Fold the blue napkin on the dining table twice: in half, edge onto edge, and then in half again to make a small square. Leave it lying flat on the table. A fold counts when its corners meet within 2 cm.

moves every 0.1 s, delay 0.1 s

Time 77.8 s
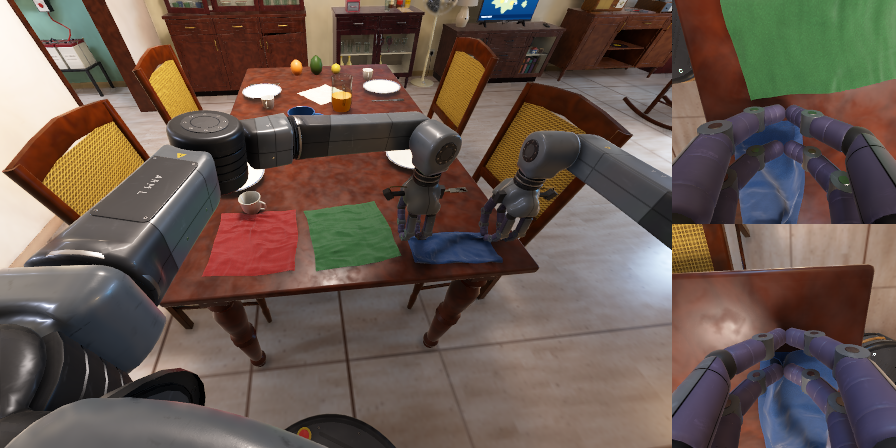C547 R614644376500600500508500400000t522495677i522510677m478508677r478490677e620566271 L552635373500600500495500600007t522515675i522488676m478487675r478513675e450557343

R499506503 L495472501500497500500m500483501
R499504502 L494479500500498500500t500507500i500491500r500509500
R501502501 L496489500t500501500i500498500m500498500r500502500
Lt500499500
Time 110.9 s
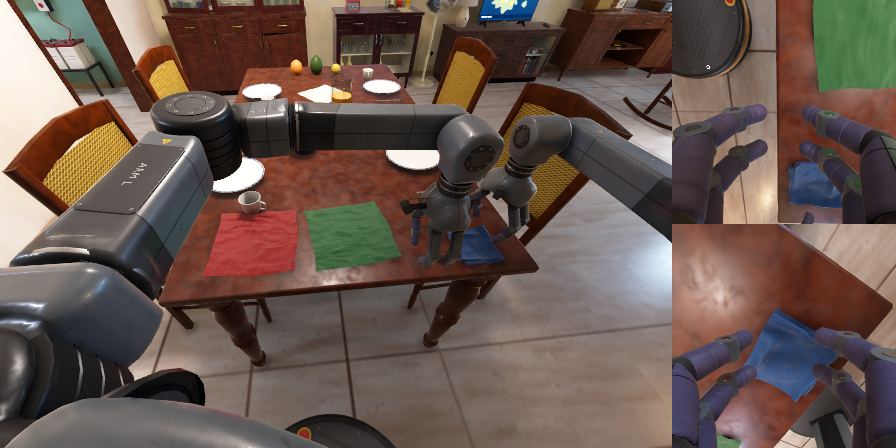C547 R607636376500600500555500417065t522458676i522542676m478542676r478458676e620564271 L559626347499600500492500600036t522528676i522472676m478472676r478528676e454552343

R509504494500518500500 L540517499
R508505494500518500500 L538517500
R507504494500518500500 L534517500
R506504494500518500500 L529515500
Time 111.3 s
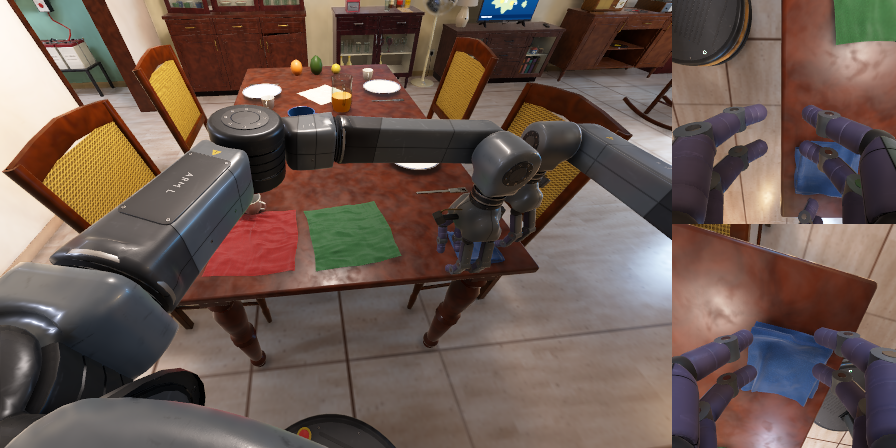C547 R611638374500600500530500405065t522458676i522542676m478542676r478458676e622564268 L576633346499600500492500600036t522528676i522472676m478472676r478528676e471556340

R504504494500517500500 L522512501
R503503495500516500500 L515509501
R501501497500510500500 L507504501
hold
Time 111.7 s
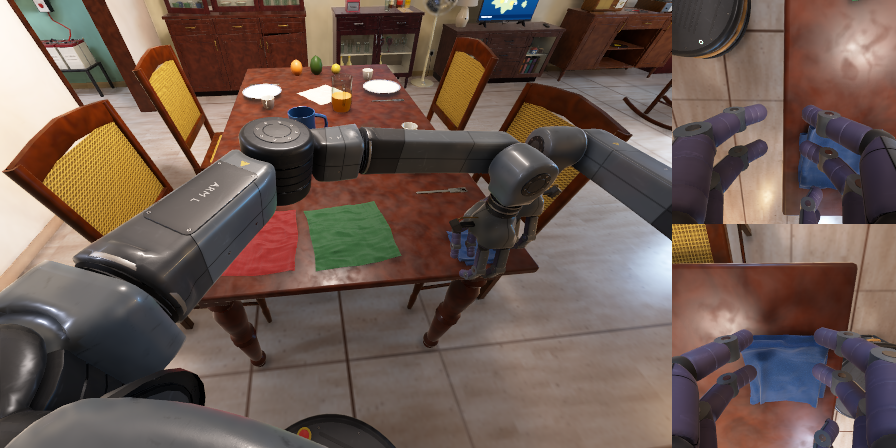C547 R612639372500600501509501400065t522458676i522542676m478542676r478458676e624565266 L583637346499600500492500600036t522528676i522472676m478472676r478528676e479558337

hold
L499500500
R500501500 L500502500
R501504500 L504510500
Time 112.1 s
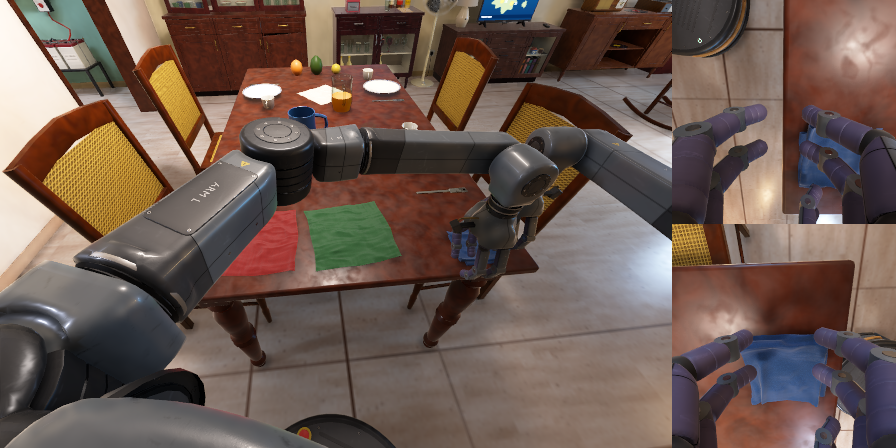C547 R612639372500600501509500400065t522458676i522542676m478542676r478458676e624565266 L583638347500600500492500600036t522528676i522472676m478472676r478528676e479559337

R501508500 L506518499
R502509501 L506521499
R502508501 L504518499
R502507500 L502513500
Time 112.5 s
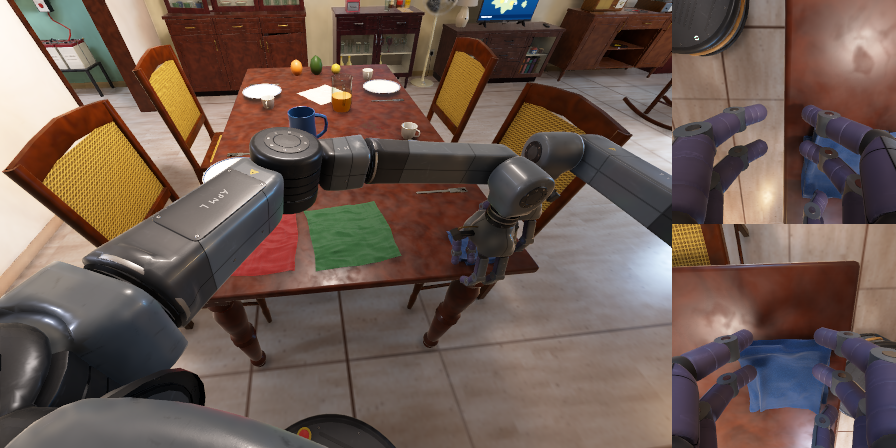C547 R613643372500600500509500400065t522458676i522542676m478542676r478458676e623567267 L586645346500600500492500600036t522528676i522472676m478472676r478528676e482562336

R503507500 L500508500
R504506500 L500504500
R504505500
R506503499
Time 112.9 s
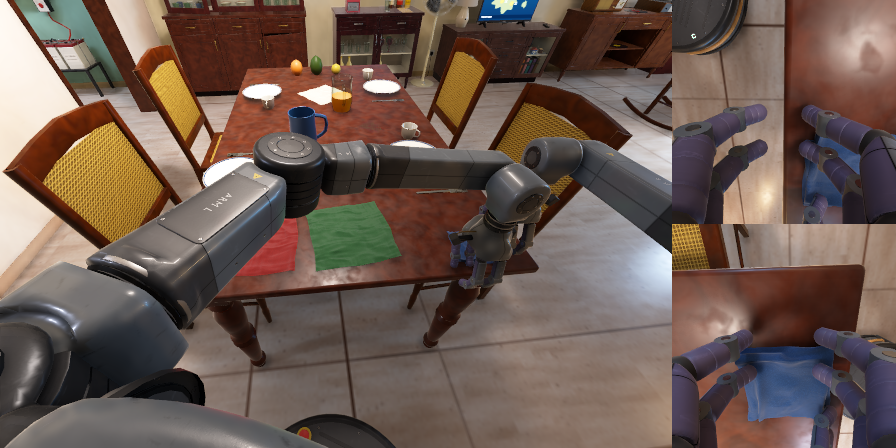C547 R615646372500600500509500400065t522458676i522542676m478542676r478458676e623568267 L586647347500600500492500600036t522528676i522472676m478472676r478527676e482563336

R507502499
R508501499 Lr500501501
R508500499
hold
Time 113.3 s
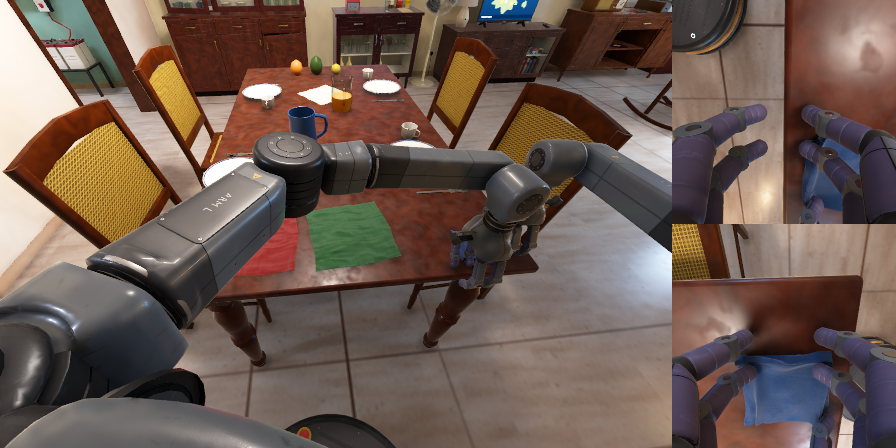C547 R618646372500600500509500400065t522458676i522542676m478542676r478458676e624568266 L586647347500600501492499600036t522528676i522472676m478472676r478527676e482563336

hold
Lr500502501
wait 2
R502501500
R504502500
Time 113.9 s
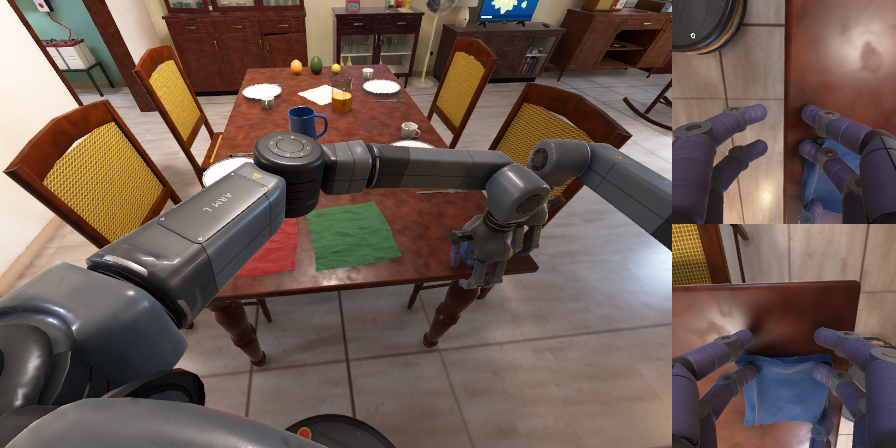C547 R618646372500600501509500400065t522458676i522542676m478542676r478458676e624568266 L586647347500600501492499600036t522528676i522472676m478472676r478528676e482563336

R503504500
R502506500
R501505500
R501503500 Lr500502501
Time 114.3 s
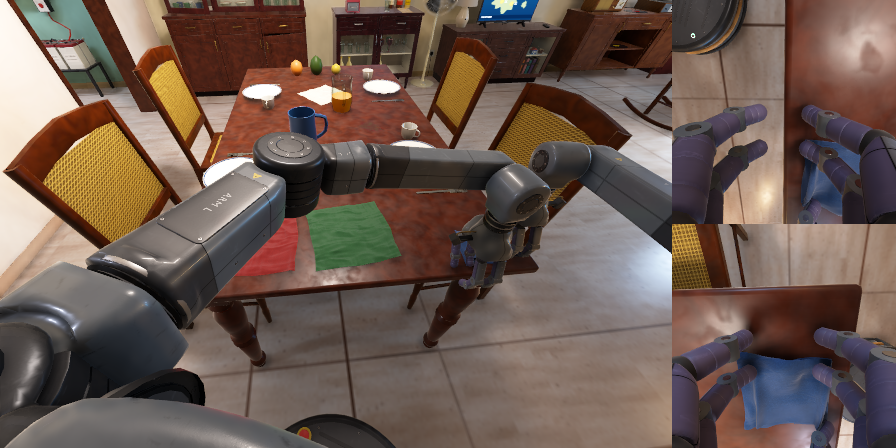C547 R619647372500600500509500400065t522458676i522542676m478542676r478458676e624568266 L586647347500600501492499600036t522528676i522472676m478472676r478528676e482563336

R501498500
R501491501500500500500
R499481506 L500502500
R496476510
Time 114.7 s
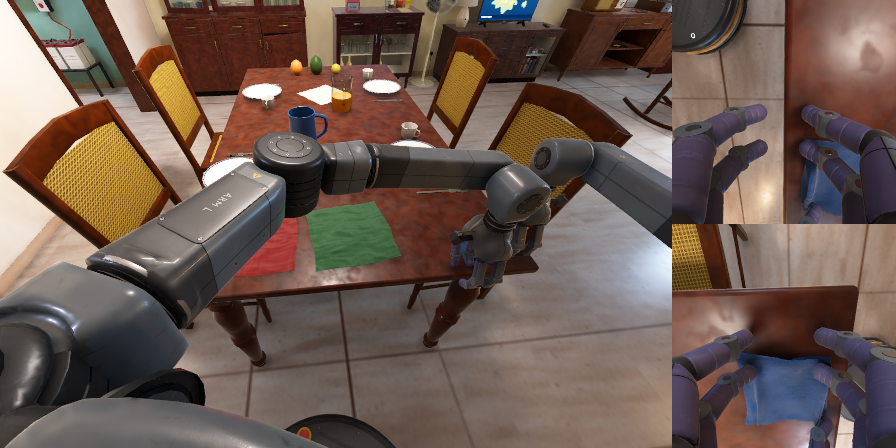C547 R619643372500600500509500400065t522458676i522542676m478543676r478458676e623567267 L586647347500600501492499600036t522528676i522472676m478472676r478528676e482563336

R496483508
Lr500503500
hold
hold
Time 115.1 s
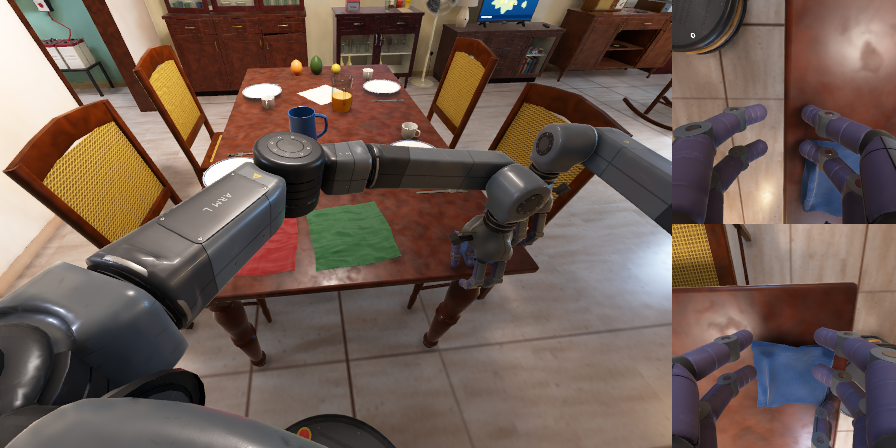C547 R618639374500600500509500400065t522458676i522542676m478543676r478458676e622565269 L586647347500600501492499600036t522528676i522472676m478472676r478528675e482563336

R502490497 L499494501
R504479492 L499485503r500502501
R507471486 L499476509r500500501
R509469481 L498473515r500498500
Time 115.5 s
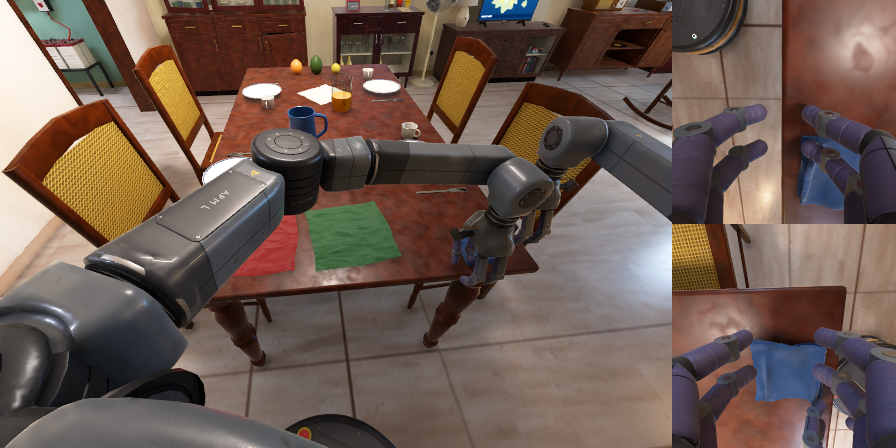C547 R620631371500600500509500400065t522458676i522542676m478543676r478458676e625562265 L586642348500600500492500600036t522528676i522472676m478472676r478530676e481561336

R511471475 L496476526
R512473471 L495483534
R513477467 L495491539
R513481465 L495497539
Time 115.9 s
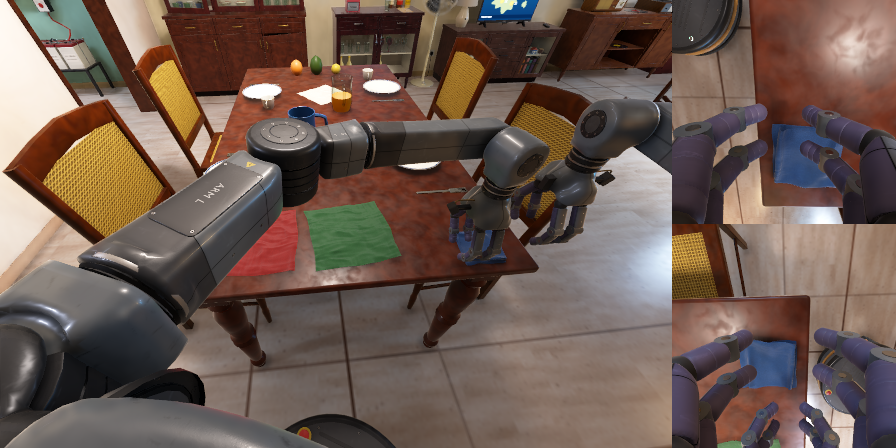C547 R625620359501600501509501400065t522458676i522542676m478543676r478458676e634558252 L584634362500600500492500600036t522528676i522472676m478472676r478529676e482558336

R512485467 L496502536
R510488471 L497504531
R508493477 L498504524
R505496484 L499504517
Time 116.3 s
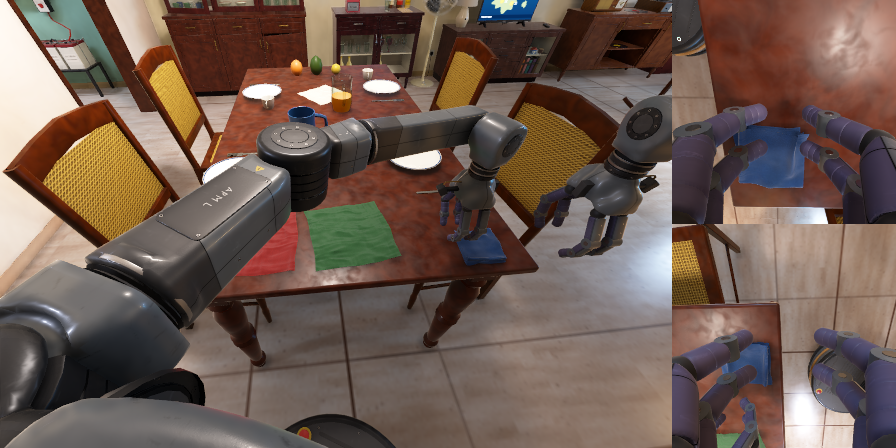C547 R630614346500600501509501400065t522458676i522542676m478543676r478458676e639557240 L583635376500600499492501600036t522528676i522472676m478472676r478529676e486559334

R502498492 L500503509
hold
hold
hold
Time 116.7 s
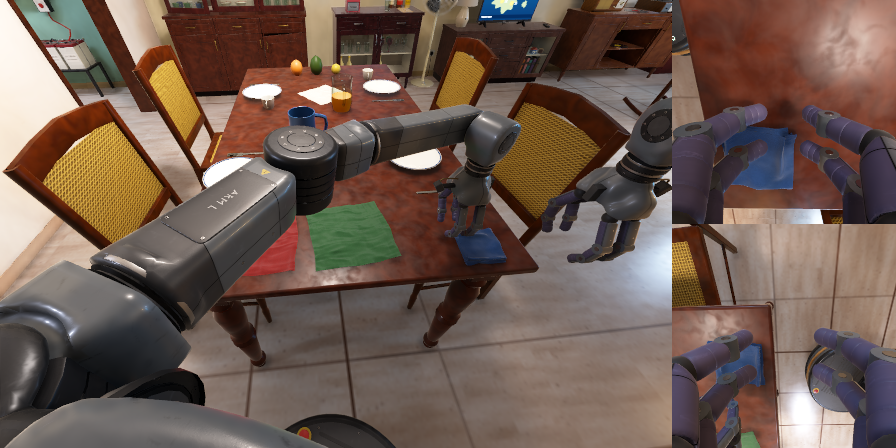C547 R630614344500600500509500400065t522458676i522542676m478543676r478458676e640557238 L583636378500600500492500600036t522528676i522472676m478472676r478529676e487560333

R500500500 L502502500503500500500t500496500i500505500m500504500r500496500
L505506499505500500500t500488500i500512500m500512500r500488500
L508509499507500501500t500497500i500503499m500501500r500498500
L509511499508500501500t500497499i500506498m500506498r500494498
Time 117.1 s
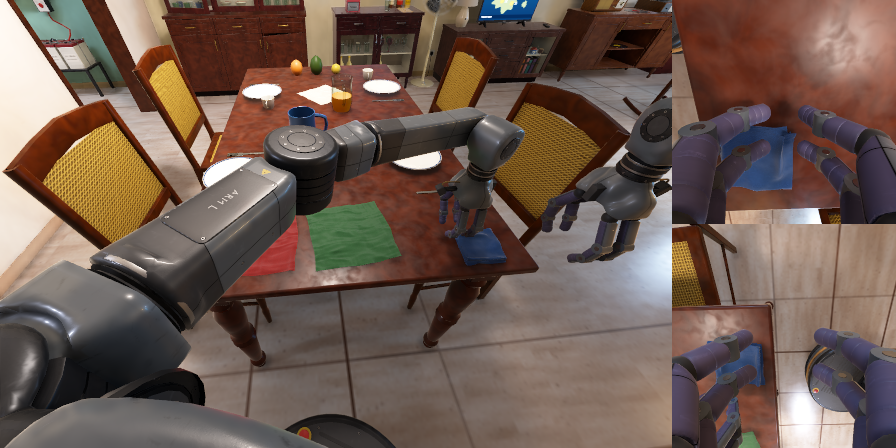C547 R630614344500600500509500400065t522458676i522542676m478543676r478458676e640557239 L585638378499600507492493599021t522520676i522480676m478479676r478521676e488560333

L510511498508500500500t500497500i500504500m500504500r500496500
L508511499506500500500t500497499i500504499m500504499r500496499
L506511500503500500500t500497499i500504499m500504499r500496499
L503511500t500498500i500502500m500502500r500498500
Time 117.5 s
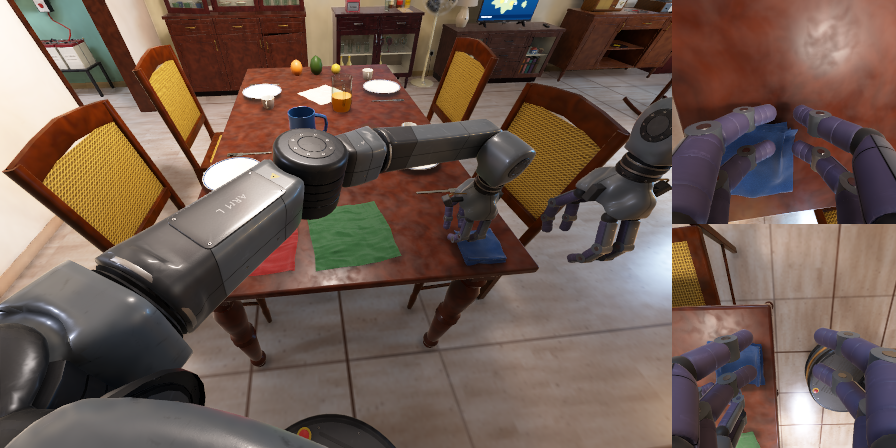C547 R630614344500600500509500400065t522458676i522542676m478543676r478458676e640557239 L588643378499599515492485599016t522518675i522483675m478482675r478518675e491561331

L501510500501500500500t500499500i500502500m500502500r500498500
L501508500t500499500i500503500m500502500r500498500
L500505500t500499501i500500501m500501501r500499501
Lt500499500i500502500m500502500r500498500
